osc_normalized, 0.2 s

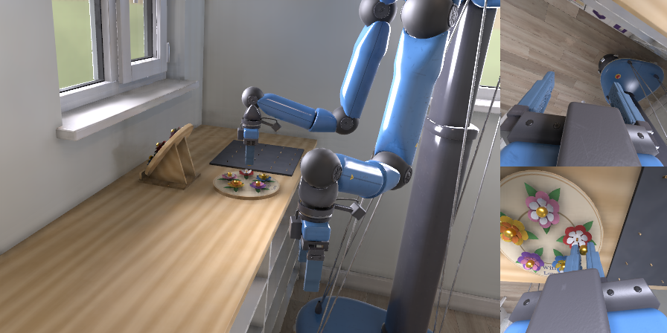R 451 -228 69, 0 -1 -100, 3 -100 1, 14. L 330 487 92, 0 0 -100, 0 -100 0, 94. Base. Camera 478 1282 603, -2 -94 -35, -100 0 6

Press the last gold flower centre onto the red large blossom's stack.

[0.034, 0.054, -0.001, 0.000, 0.000, 0.000, 0.84, 0.000, 0.000, 0.000, 0.000, 0.000, 0.000, -1.00, 0.000, 0.000, 0.000]
